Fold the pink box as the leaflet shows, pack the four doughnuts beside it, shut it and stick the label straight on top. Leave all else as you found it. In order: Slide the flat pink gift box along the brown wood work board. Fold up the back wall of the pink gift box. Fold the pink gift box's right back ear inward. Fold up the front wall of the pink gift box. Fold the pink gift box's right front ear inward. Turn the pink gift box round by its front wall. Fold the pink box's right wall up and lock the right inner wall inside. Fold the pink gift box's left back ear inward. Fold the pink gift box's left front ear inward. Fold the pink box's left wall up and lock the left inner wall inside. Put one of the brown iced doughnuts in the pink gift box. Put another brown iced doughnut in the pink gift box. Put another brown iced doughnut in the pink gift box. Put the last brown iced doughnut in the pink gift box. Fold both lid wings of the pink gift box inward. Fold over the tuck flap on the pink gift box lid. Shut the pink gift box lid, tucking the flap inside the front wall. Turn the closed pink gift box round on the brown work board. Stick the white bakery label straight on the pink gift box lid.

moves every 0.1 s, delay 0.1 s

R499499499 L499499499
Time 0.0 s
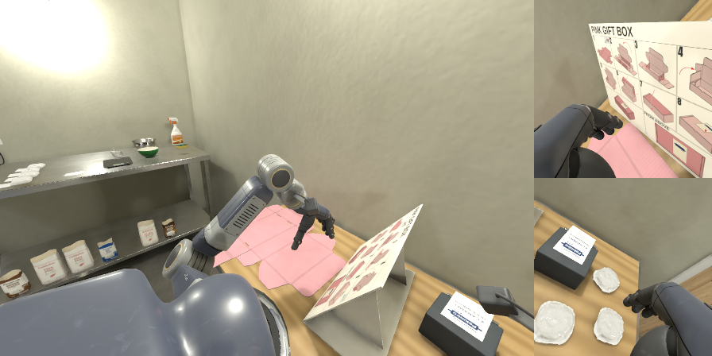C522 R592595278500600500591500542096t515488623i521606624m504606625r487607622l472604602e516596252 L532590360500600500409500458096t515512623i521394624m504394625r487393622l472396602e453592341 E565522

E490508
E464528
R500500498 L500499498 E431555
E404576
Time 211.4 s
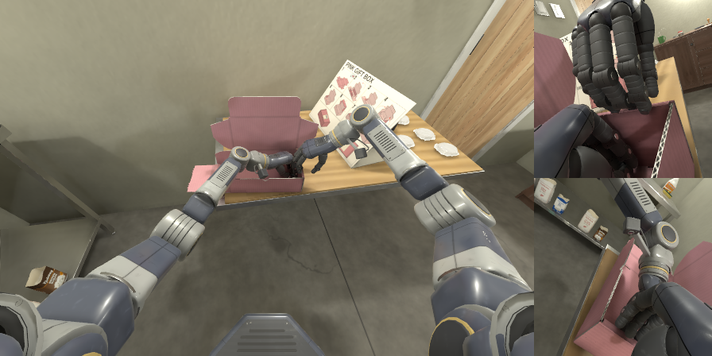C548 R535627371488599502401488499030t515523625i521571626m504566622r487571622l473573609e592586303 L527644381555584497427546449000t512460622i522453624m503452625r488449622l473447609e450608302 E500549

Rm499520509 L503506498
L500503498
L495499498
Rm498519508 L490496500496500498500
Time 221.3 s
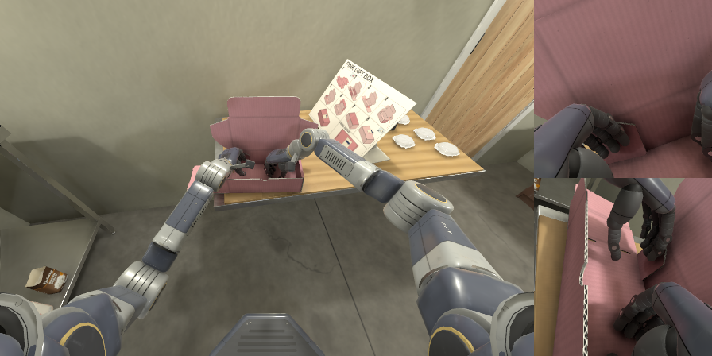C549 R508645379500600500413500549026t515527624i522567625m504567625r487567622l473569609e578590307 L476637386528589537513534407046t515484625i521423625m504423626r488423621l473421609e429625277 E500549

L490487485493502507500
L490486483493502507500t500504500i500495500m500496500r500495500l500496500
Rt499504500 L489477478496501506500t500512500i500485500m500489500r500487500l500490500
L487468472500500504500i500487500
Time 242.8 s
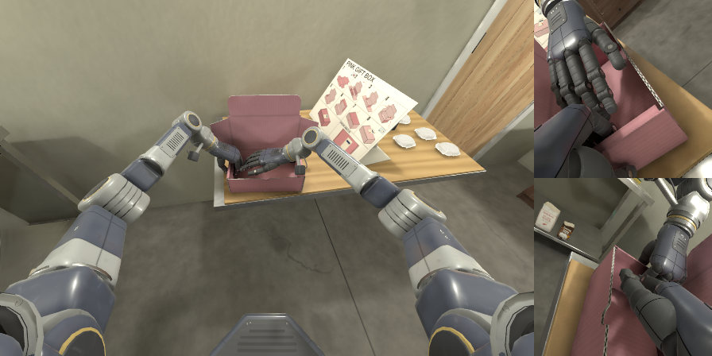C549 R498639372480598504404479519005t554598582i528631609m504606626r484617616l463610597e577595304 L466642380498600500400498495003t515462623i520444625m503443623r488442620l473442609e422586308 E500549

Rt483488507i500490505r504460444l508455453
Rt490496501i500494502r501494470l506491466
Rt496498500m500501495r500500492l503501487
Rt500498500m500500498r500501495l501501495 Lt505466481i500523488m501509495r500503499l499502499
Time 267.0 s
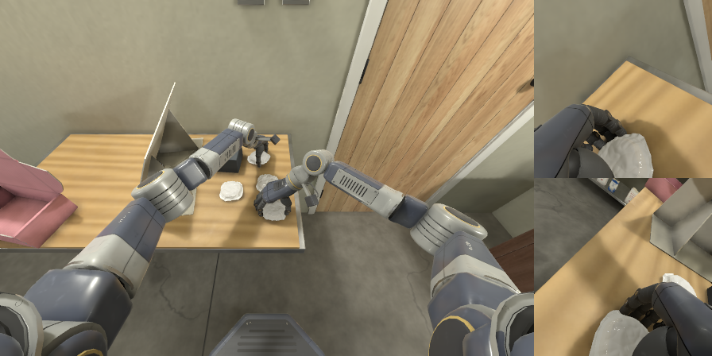C549 R506645338499600493400499501069t515506624i521590626m504590625r487587621l473587609e591596295 L494645405507600498474500404073t516496625i521411625m504407625r487411622l473412609e445587312 E500549

Rl500499500
R500497499t500502500r500498500 L499497498
R500491499 L499491498
R500481499t500501500 L500480498
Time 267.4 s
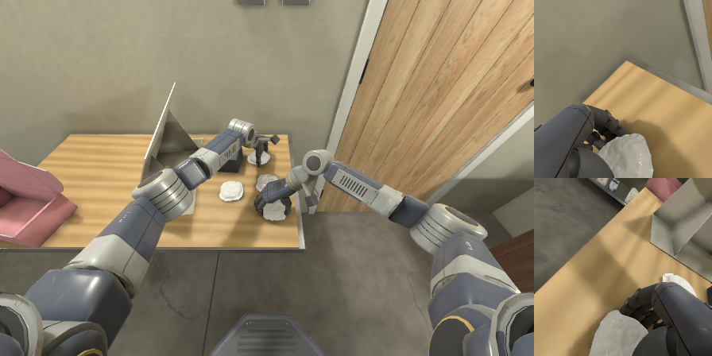C549 R506645338499600493400499501068t515506624i521589626m504589625r487586621l473586609e591595295 L494645405507600498474500404072t516496625i521411625m504408625r487411622l473411609e445587312 E500549

R499467499e503482509 L501466499i500501500
R501463498500502499500 L498461496t499497500e489485504
R506474497501509499500 L492473485500499500500e476494500
R511487496501515500500 L485487474500499501500
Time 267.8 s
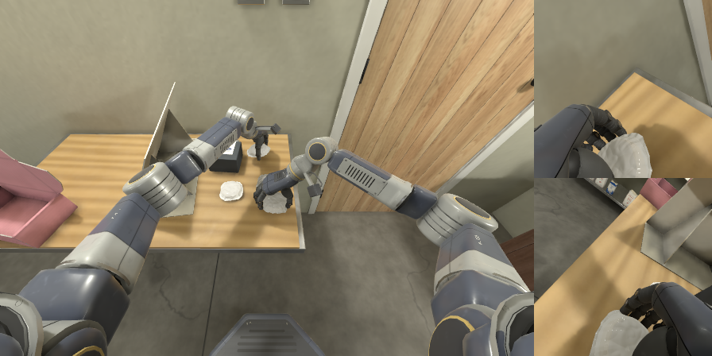C549 R506633338500600493400500502069t515505624i521589626m504589625r487586621l473586609e593589298 L494633404507600498474500404071t516496625i521411625m504409625r487411622l473411609e441582313 E500549

R515492495500518500500 L480491464500499501500r501503500l500501500
R519491495500518499500 L477490458500499501500i500501500m500501500
R520491495501518499500 L475490456500498501500
R520491494501518499500 L475489456e463509479
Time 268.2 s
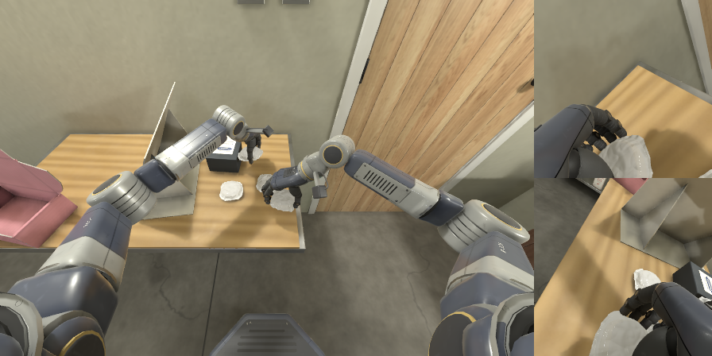C549 R513628336499600494404501526069t515505624i521589626m504589625r487586621l473586609e601588291 L486628390505600499476501403071t516496625i521411625m504409625r487412622l473412609e423586308 E500549

R520491494501518499500 L475490456499499501500e465506478
R520490495501518499500 L475490456499499502500t500497500e469507477
R520490495501518499500 L476490456m500501500e472508476
R521491495500518499500 L476490456499499501500e473507474
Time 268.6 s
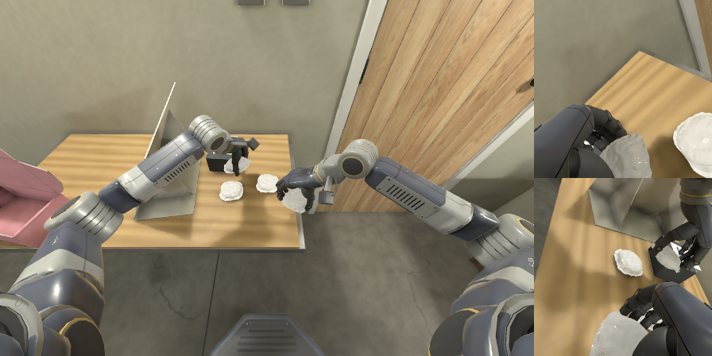C549 R521624335499600496414501552069t515505624i521589626m504589625r487586621l473586609e609587283 L476623372504600500478501402070t516496625i521412625m504409625r488412622l473412609e408591298 E500549

R520491495500518499500 L475490456499498501500i500501500r500503500l500501500e475506473
R520490495501518499500 L475489456e477505472
R520490494501518499500 L476490456499499501500t499497500m500502500e478505471
R520491494501519499500 L476490457500499502500e480504469
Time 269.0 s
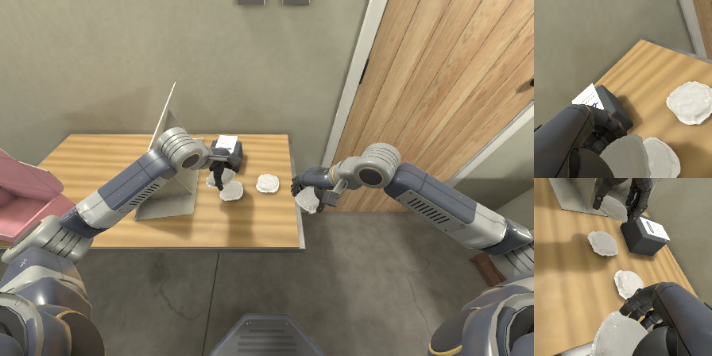C549 R530620333499600497432501573069t515505624i521589626m504589625r487586621l473586609e614585276 L465619353503600500480501402070t516495625i521412625m504409625r487413622l473413609e396594286 E500549

R520491495501519499500 L476489457500499502500i500501500e480503467
R520490495501518500500 L477490459499499501500t500496500r500503500e483502468
R520490495501518499500 L482493467499499501500
R519491496500518499500 L488494477499499501500i500501500l500501500
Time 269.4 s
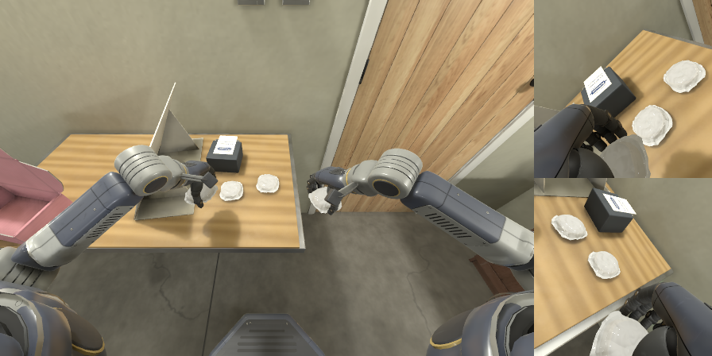C549 R539616331499600499455500589069t515505624i521589626m504589625r487586621l473586609e618585270 L455614335501600501482501402069t516495625i521413625m504410625r487413622l473414609e388595271 E500549

R515493497500518499500e503495499 L494497489t499498500r500503500
R510495497501516499500e502495502
R505497498 Lt499499500
R501499499500502500500
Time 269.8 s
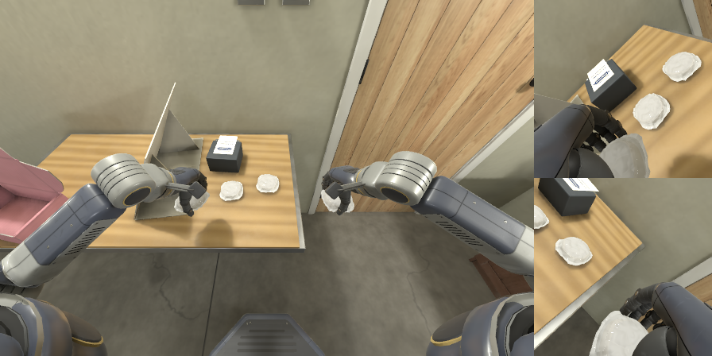C549 R546613330500600500480500598069t515505624i521589626m504589625r487586621l473586609e619583268 L451613329500600500483500401068t516495625i521413625m504410625r487414622l473415609e386596267 E500549

hold
hold
Lt499499500
hold
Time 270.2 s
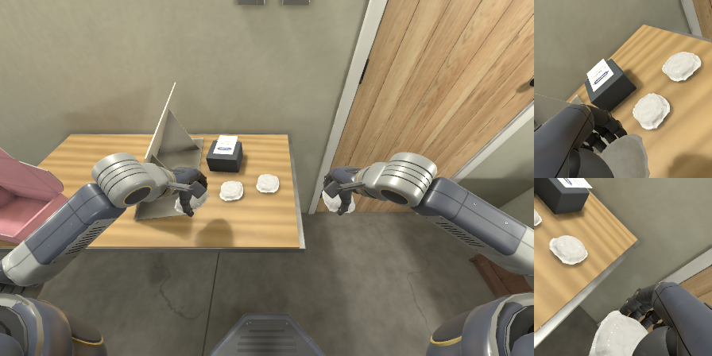C549 R546613330500600500482500598069t515505624i521589626m504589625r487586621l473586609e619583269 L451613329500600500483500401069t516496625i521413625m504410625r487414622l473415609e386596267 E500549

hold
hold
Lt500497500
hold
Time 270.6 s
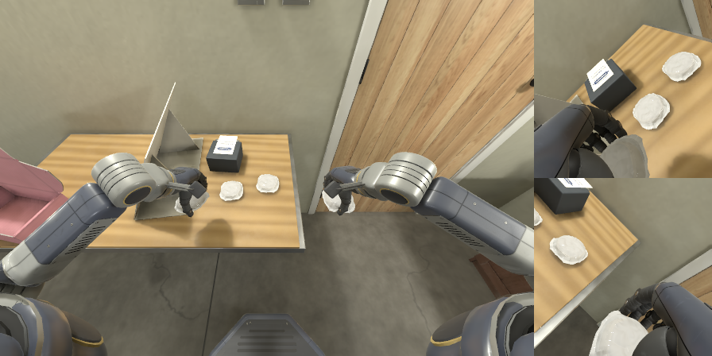C549 R546613330500600500482500598069t515505624i521589626m504589625r487586621l473586609e619583269 L451613329500600500483500401070t515497625i521413625m504410625r487414622l473415609e386596267 E500549

hold
hold
hold
hold
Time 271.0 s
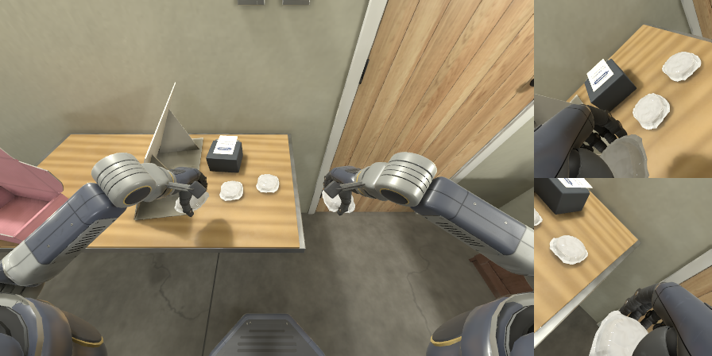C549 R546613330500600500482500598069t515505624i521589626m504589625r487586621l473586609e619583269 L451613329500600500483500401069t516496624i521413625m504410625r487414622l473415609e386596267 E500549

hold
hold
Lt499498500i500499500
B492500499
